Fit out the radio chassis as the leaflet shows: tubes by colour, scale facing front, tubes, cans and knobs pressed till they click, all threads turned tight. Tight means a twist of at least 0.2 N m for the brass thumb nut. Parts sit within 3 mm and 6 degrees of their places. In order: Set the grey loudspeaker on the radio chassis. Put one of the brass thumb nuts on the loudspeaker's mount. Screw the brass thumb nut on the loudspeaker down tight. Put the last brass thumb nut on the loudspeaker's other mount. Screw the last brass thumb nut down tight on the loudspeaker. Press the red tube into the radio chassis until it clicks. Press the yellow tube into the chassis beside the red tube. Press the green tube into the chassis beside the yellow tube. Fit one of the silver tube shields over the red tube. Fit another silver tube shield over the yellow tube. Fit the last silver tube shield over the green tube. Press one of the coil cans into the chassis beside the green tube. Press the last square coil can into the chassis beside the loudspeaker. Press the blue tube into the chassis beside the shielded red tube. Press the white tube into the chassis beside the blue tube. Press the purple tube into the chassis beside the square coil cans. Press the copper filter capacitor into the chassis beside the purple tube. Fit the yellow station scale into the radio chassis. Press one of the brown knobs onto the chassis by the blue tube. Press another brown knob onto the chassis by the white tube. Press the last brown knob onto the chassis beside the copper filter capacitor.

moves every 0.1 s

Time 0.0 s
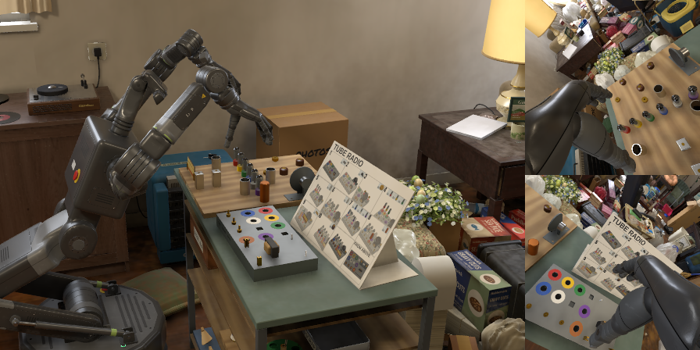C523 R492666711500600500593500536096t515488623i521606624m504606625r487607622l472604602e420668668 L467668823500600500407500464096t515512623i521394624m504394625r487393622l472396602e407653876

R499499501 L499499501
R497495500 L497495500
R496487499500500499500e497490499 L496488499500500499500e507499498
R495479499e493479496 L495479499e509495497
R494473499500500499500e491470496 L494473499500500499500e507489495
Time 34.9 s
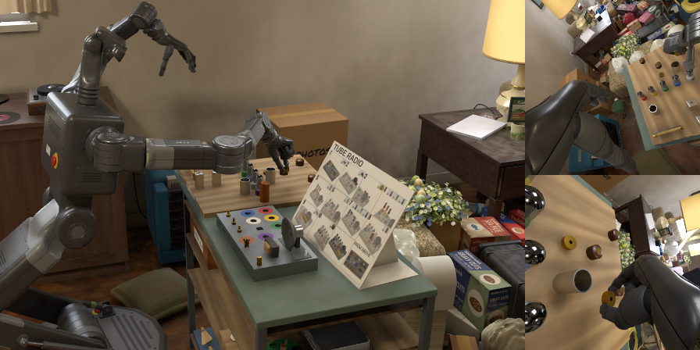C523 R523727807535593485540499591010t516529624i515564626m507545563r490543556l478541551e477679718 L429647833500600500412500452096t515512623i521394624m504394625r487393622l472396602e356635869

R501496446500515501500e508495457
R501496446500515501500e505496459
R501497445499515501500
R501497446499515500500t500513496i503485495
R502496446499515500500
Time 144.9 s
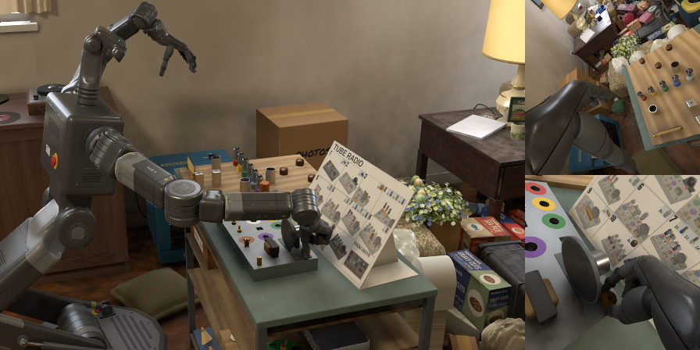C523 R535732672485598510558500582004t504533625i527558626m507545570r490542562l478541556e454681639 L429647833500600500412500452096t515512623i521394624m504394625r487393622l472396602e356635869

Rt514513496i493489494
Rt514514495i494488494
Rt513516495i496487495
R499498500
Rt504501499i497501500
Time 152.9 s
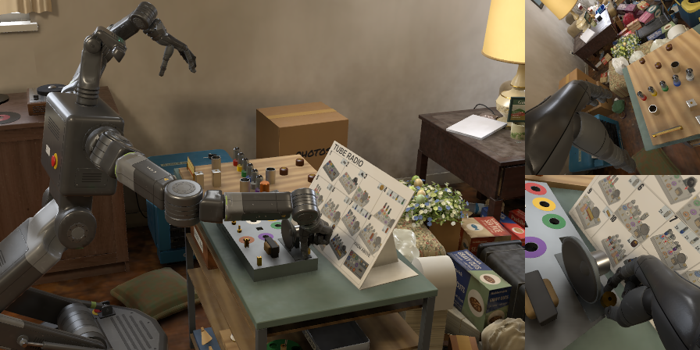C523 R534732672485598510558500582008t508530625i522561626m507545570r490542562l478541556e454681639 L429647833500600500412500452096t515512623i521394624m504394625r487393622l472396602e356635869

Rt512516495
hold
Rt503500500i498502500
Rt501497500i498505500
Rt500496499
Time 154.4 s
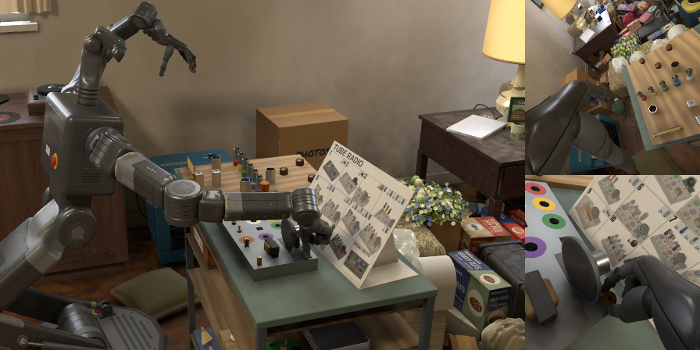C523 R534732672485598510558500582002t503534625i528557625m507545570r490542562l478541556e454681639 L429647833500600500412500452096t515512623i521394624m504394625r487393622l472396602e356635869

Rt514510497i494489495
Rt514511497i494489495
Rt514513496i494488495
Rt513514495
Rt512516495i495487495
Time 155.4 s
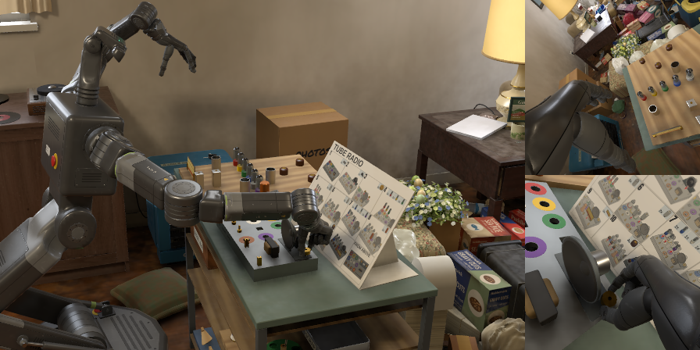C523 R534732672485598510558500582014t516526624i515566626m507545570r490542562l478541556e454681639 L429647833500600500412500452096t515512623i521394624m504394625r487393622l472396602e356635869

Rt492499500i508501500
Rt486504500i513496500
Rt485508500i514493500
Rt492509500i508492499
Rt501511499i499490498
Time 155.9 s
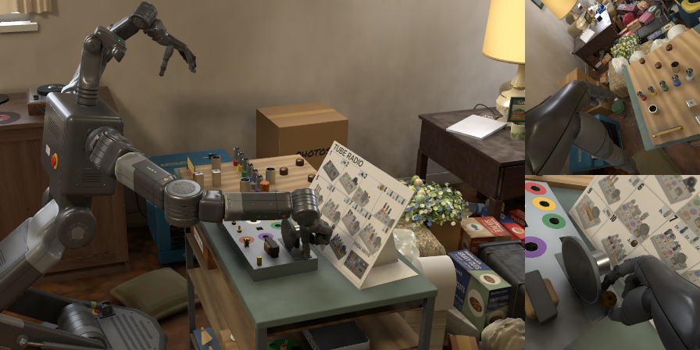C523 R534732672485598510558500582007t499531625i531561626m507545570r490542562l478541556e454681639 L429647833500600500412500452096t515512623i521394624m504394625r487393622l472396602e356635869

Rt510513498i493487496
Rt512514498i492486496
Rt513509499i494489496
Rt513509499i494490496
Rt513510498
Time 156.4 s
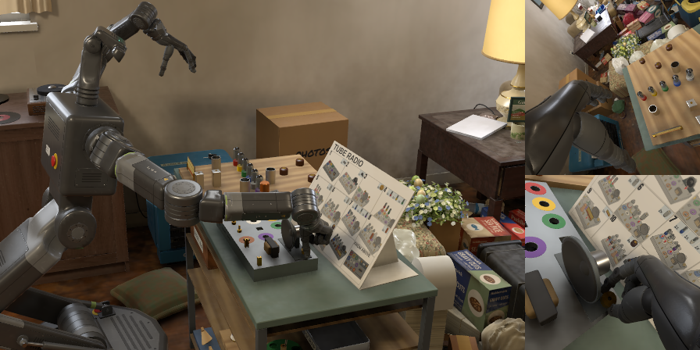C523 R534732672485598510558500582002t503534625i528557626m507545570r490542562l478541556e454681639 L429647833500600500412500452096t515512623i521394624m504394625r487393622l472396602e356635869

Rt513511497i493489495
Rt514512496
Rt514513495i493488494
Rt514515495
hold
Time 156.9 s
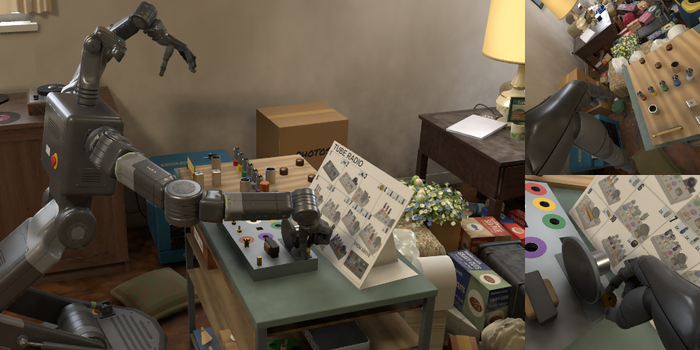C523 R534732672485598510558500582010t511529625i518562625m507545570r490542562l478541556e454681639 L429647833500600500412500452096t515512623i521394624m504394625r487393622l472396602e356635869

Ri499486496
Rt503499499i498502500
Rt501496499i498505500
Ri500505500
Rt494498500i505503500
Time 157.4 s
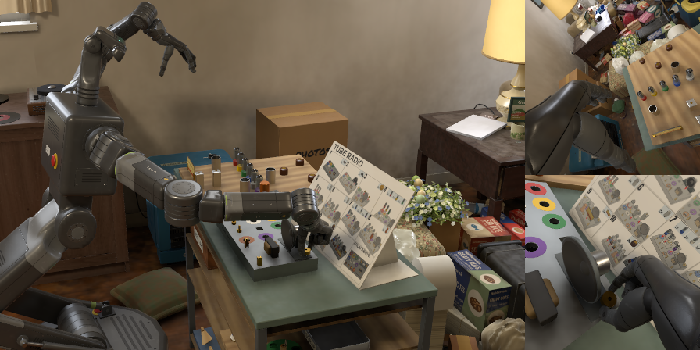C523 R534732672485598510558500582015t516525624i515566625m507545570r490542562l478541556e454681639 L429647833500600500412500452096t515512623i521394624m504394625r487393622l472396602e356635869

Rt488502500i511498500
Rt485507500i515494500
Rt489509500i511492500
Rt497510500i503491499
Rt507512499i495488497
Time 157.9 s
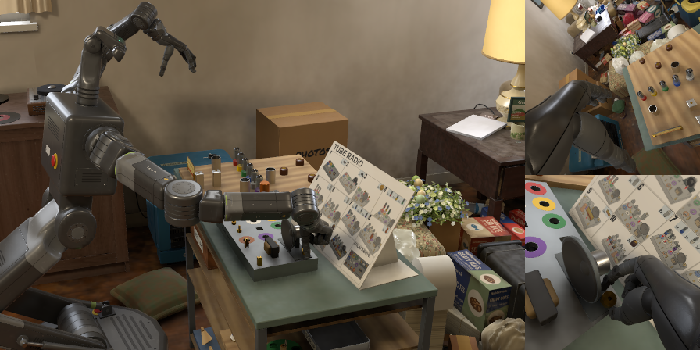C523 R534732672485598510558500582004t500533624i531559625m507545570r490542562l478541556e454681639 L429647833500600500412500452096t515512623i521394624m504394625r487393622l472396602e356635869

Rt512514498i492486495
Rt513509499i493489496
Rt513509499
Ri494489496
Rt514510497i494489495
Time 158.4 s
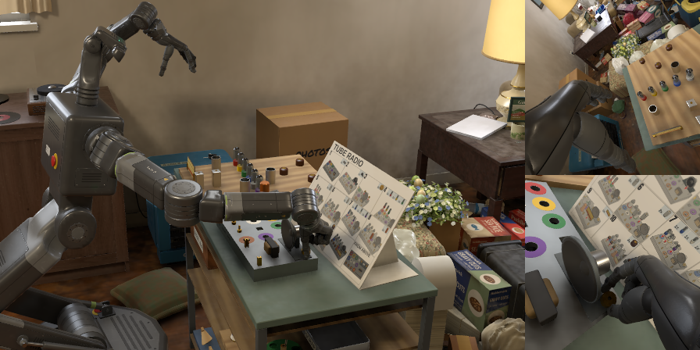C523 R534732672485598510558500582003t503533625i527558626m507545570r490542562l478541556e454681639 L429647833500600500412500452096t515512623i521394624m504394625r487393622l472396602e356635869

Rt514511497i493489495
Rt514513496
Rt513515495i494487495
Rt512516495
hold
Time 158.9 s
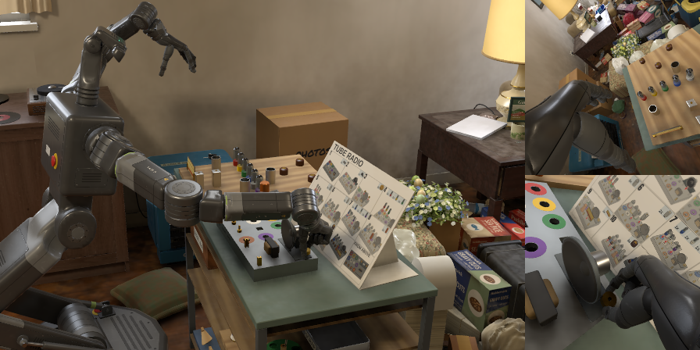C523 R534732672485598510558500582009t511529625i519561626m507545570r490542562l478541556e454681639 L429647833500600500412500452096t515512623i521394624m504394625r487393622l472396602e356635869

Rt504500499i498502500
Rt502498499i498505500
Rt501497500i498505500
Rt497498500i502503500
Rt491500500i509500500
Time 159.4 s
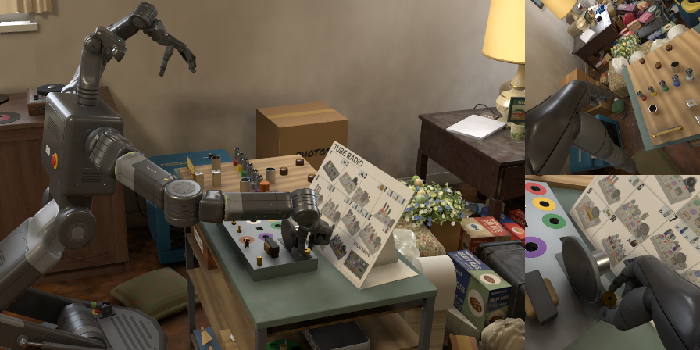C523 R534732672485598510558500582016t515525625i515567626m507545570r490542562l478541556e454681639 L429647833500600500412500452096t515512623i521394624m504394625r487393622l472396602e356635869

Rt486505500i514496500
Rt486508500i513493500
Rt493509500i506492499
Rt503511499i498489498
Rt511514498i493486496
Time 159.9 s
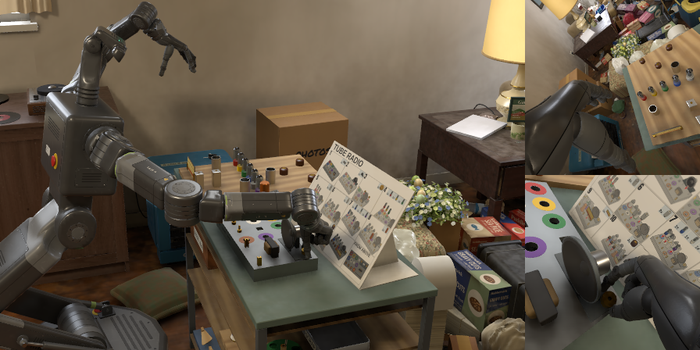C523 R534732672485598510558500582002t500534625i530558625m507545570r490542562l478541556e454681639 L429647833500600500412500452096t515512623i521394624m504394625r487393622l472396602e356635869

Rt512513498i492486496
Rt514509499i494490496
Ri494490496
Rt514509498i494490495
Rt514511497
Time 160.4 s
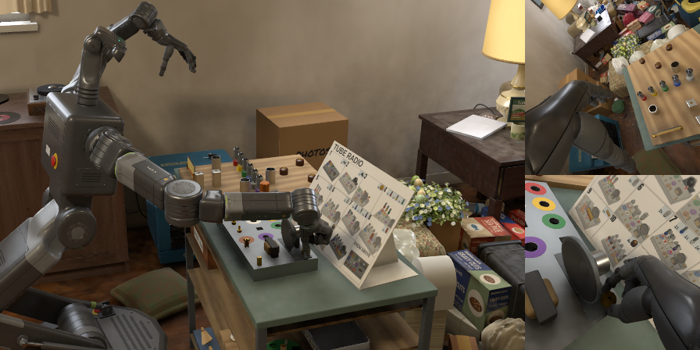C523 R534732672485598510558500582004t504532625i525559626m507545570r490542562l478541556e454681639 L429647833500600500412500452096t515512623i521394624m504394625r487393622l472396602e356635869

Rt514513496i494488495
Rt514514495
Rt513516495i495487495
hold
Rt509518495
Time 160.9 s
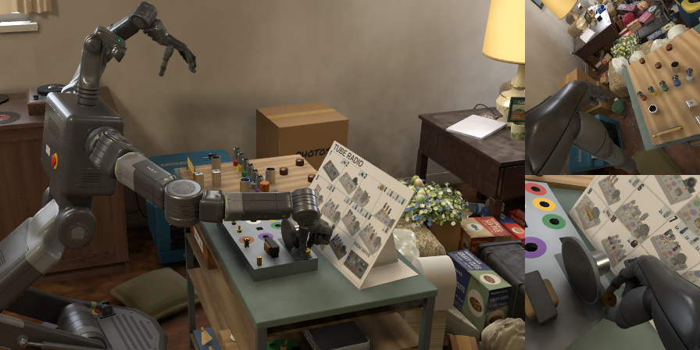C523 R534732672485598510558500582010t513528625i516562626m507545570r490542562l478541556e454681639 L429647833500600500412500452096t515512623i521394624m504394625r487393622l472396602e356635869

Rt503499499i499503500
Rt502496499i499506500
Rt499496499i501505500
Rt493499500i506502500
Rt487503500i512497500
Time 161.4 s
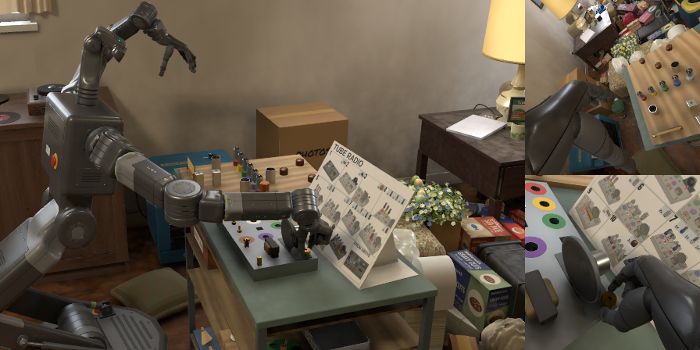C523 R534732672485598510558500582016t514525624i518567626m507545570r490542562l478541556e454681639 L429647833500600500412500452096t515512623i521394624m504394625r487393622l472396602e356635869

Rt485507500i514493500
Rt490508500i509492500
Rt499510500i501491499
Rt508513499i494487497
Rt512514498i492486495
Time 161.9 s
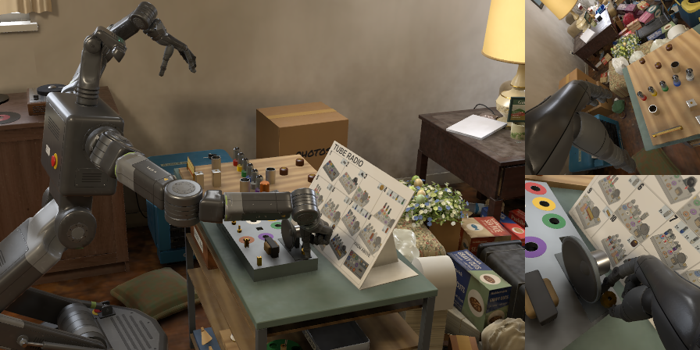C523 R534732672485598510558500582001t501534625i529557626m507545570r490542562l478541556e454681639 L429647833500600500412500452096t515512623i521394624m504394625r487393622l472396602e356635869

Rt513509499i493489496
Rt513509499
Rt513510498i494489495
Rt514511497
Rt514512496i494489494
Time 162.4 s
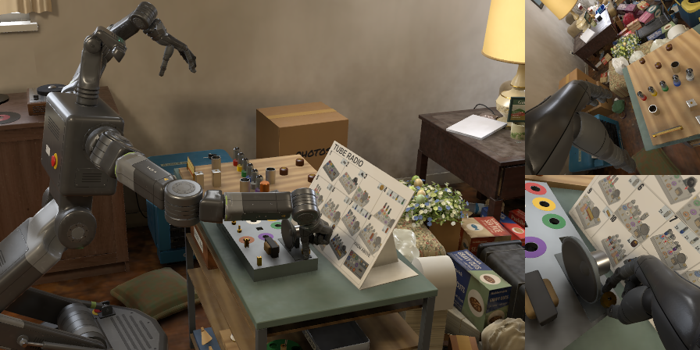C523 R534732672485598510558500582005t504532625i525559626m507545570r490542562l478541556e454681639 L429647833500600500412500452096t515512623i521394624m504394625r487393622l472396602e356635869

Rt514514495i494488494
Rt513515495
Rt512516495i497486495
hold
Rt503500499i497502500
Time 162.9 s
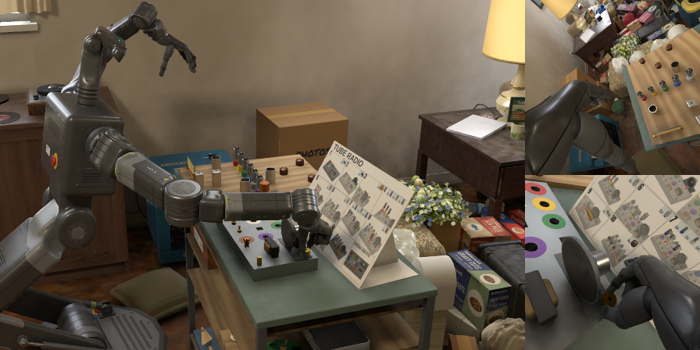C523 R534732672485598510558500582010t515528625i517562625m507545570r490542562l478541556e454681639 L429647833500600500412500452096t515512623i521394624m504394625r487393622l472396602e356635869

Rt501497499i498505500
Rt500496499i499505500
Rt496498500i504503500
Rt489501500i510499500
Rt485506500i514495500
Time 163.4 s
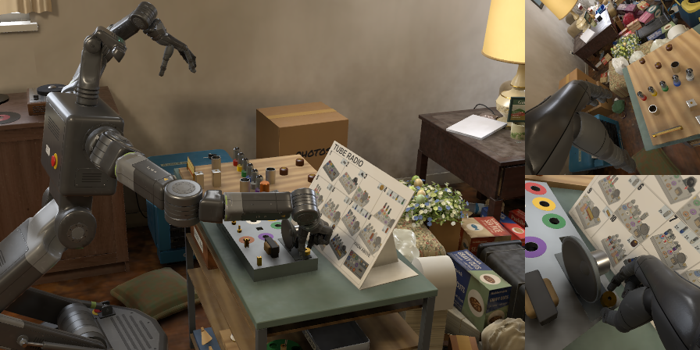C523 R534732672485598510558500582016t511525624i520567625m507545570r490542562l478541556e454681639 L429647833500600500412500452096t515512623i521394624m504394625r487393622l472396602e356635869

Rt487508500i512492500
Rt496509500i505491499
Rt505512500i496488498
Rt511514499i492486496
Rt514509499
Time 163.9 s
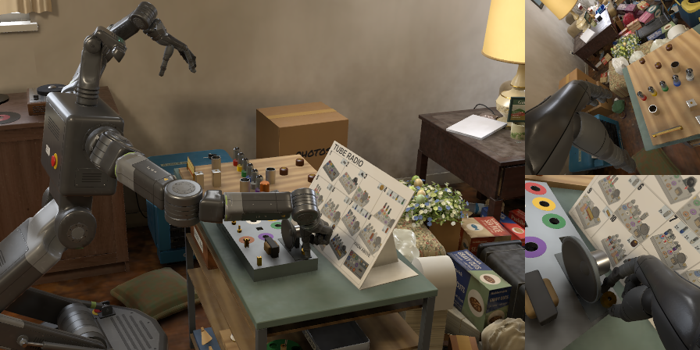C523 R534732672485598510558500582001t501535625i529557625m507545570r490542562l478541556e454681639 L429647833500600500412500452096t515512623i521394624m504394625r487393622l472396602e356635869

Rt513509499i494490496
Rt513509498
Rt513510497i493489495
Rt513512496
Rt514513496i494488494
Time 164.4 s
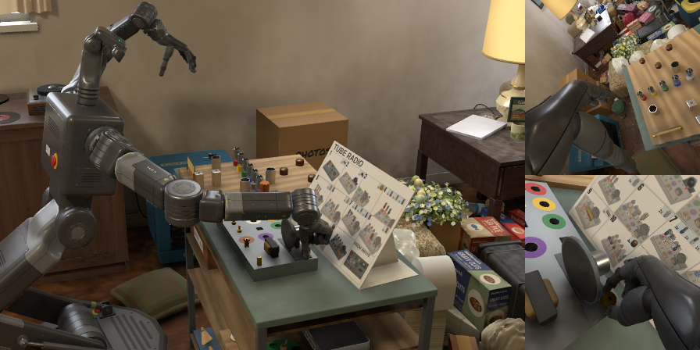C523 R534732672485598510558500582006t505531625i524559626m507545570r490542562l478541556e454681639 L429647833500600500412500452096t515512623i521394624m504394625r487393622l472396602e356635869

R499499500t514515495i495488494
Ri495487495
Rt511517495
Rt504500500i496501500
Rt503498500i498503500
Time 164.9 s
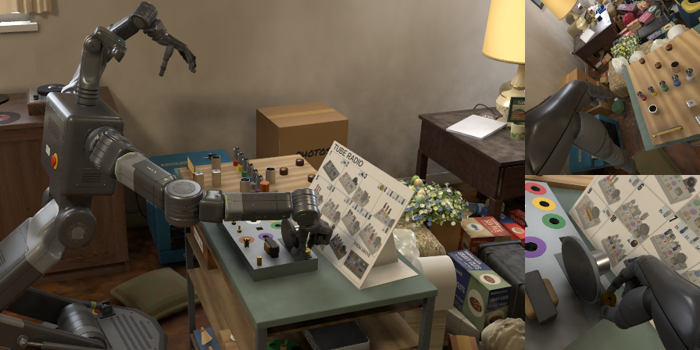C523 R535732672485598510558500582011t514528625i516563626m507545570r490542562l478541556e454681639 L429647833500600500412500452096t515512623i521394624m504394625r487393622l472396602e356635869

Rt502496500i499505500
Rt499497500i502504500
Rt492500499i508501500
Rt486504500i513496500
Rt485508500i513493500
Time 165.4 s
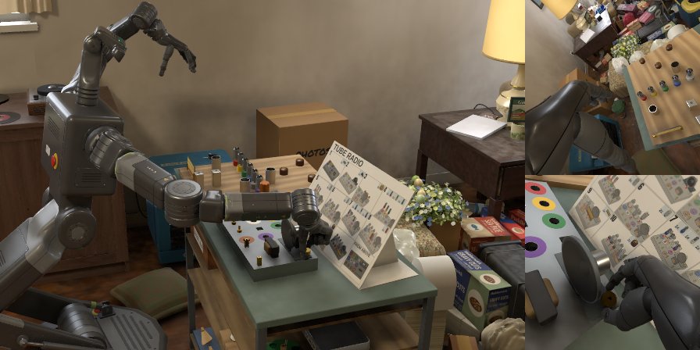C523 R534732672485598510558500582014t508526625i524566626m507545570r490542562l478541556e454681639 L429647833500600500412500452096t515512623i521394624m504394625r487393622l472396602e356635869

Rt491508500i507492500
Rt501511499i499490498
Rt510513498i494487496
Rt512514498i492486495
Rt514509499i494489496
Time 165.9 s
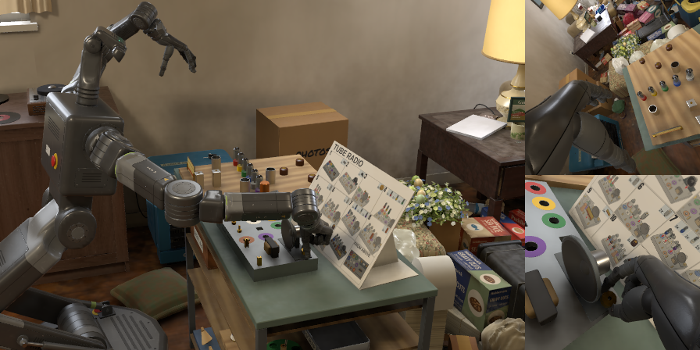C523 R535732672485598510558500582001t502535624i528557625m507545570r490542562l478541556e454681639 L429647833500600500412500452096t515512623i521394624m504394625r487393622l472396602e356635869

Ri494490496
Rt514509498
Rt514511497i494489495
Rt514512496i493488495
Rt514513495
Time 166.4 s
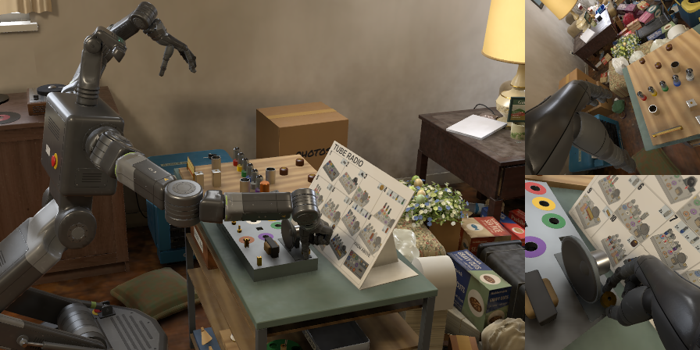C523 R535732672485598510558500582007t506531625i524560626m507545570r490542562l478541556e454681639 L429647833500600500412500452096t515512623i521394624m504394625r487393622l472396602e356635869

Rt513515495i494487495
Rt512517495
hold
Rt503500500i499503500
Rt501497499i499506500
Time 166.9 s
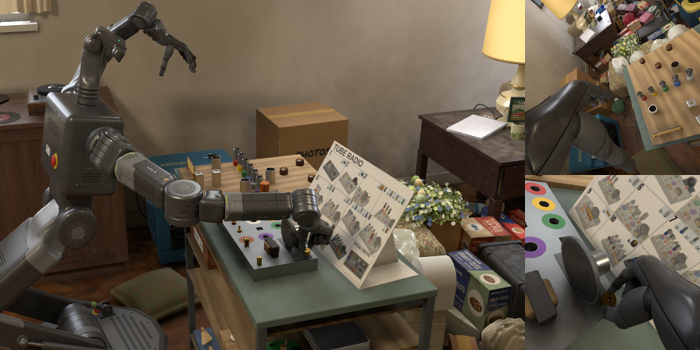C523 R535732672485598510558500582010t516528625i515562626m507545570r490542562l478541556e454681639 L429647833500600500412500452096t515512623i521394624m504394625r487393622l472396602e356635869

Rt499496499i500505500
Rt494498500i505502500
Rt488502500i512498500
Rt485507500i515494500
Rt489509500i511492500
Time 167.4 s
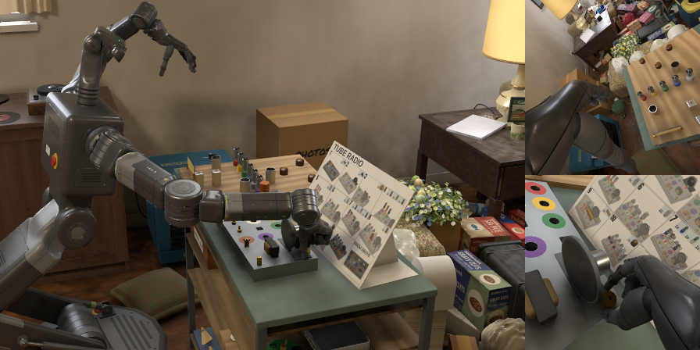C523 R534732672485598510558500582012t504527625i527565626m507545570r490542562l478541556e454681639 L429647833500600500412500452096t515512623i521394624m504394625r487393622l472396602e356635869

Rt497510500i502491499
Rt507512499i495488497
Rt512514498i492486495
Rt513509499i493489496
Rt513509499
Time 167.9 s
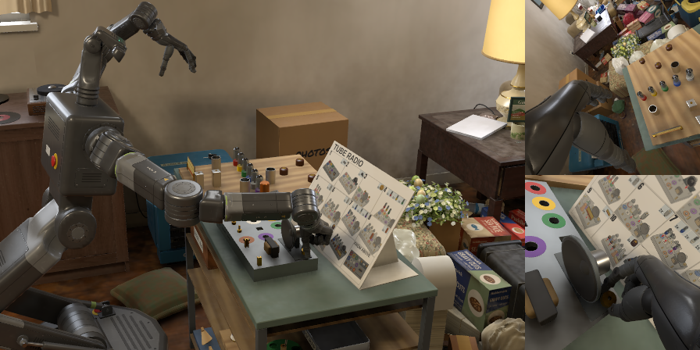C523 R534732672485598510558500582001t502535625i528557625m507545570r490542562l478541556e454681639 L429647833500600500412500452096t515512623i521394624m504394625r487393622l472396602e356635869

Rt513509498
Rt514511497i494489495
Rt514512496i493489494
Rt514513496
Rt513515495i494487495
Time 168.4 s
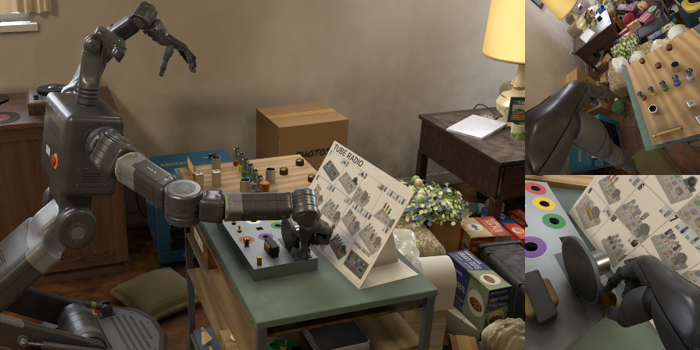C523 R534732672485598510558500582008t508530625i522561625m507545570r490542562l478541556e454681639 L429647833500600500412500452096t515512623i521394624m504394625r487393622l472396602e356635869

Rt512516495
hold
Rt504500499i498501500
Rt502497499i498504500
Rt501496500i498505500
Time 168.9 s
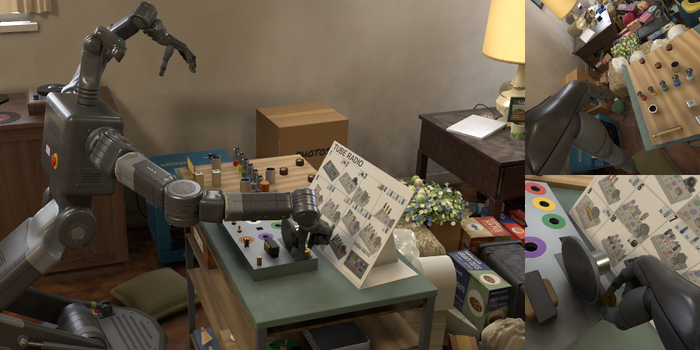C523 R535732672485598510558500582013t516527624i516564626m507545570r490542562l478541556e454681639 L429647833500600500412500452096t515512623i521394624m504394625r487393622l472396602e356635869

Rt497498500i503504500
Rt490501500i509500500
Rt485505500i514496500
Rt486508500i513492500
Rt493509500i506492499
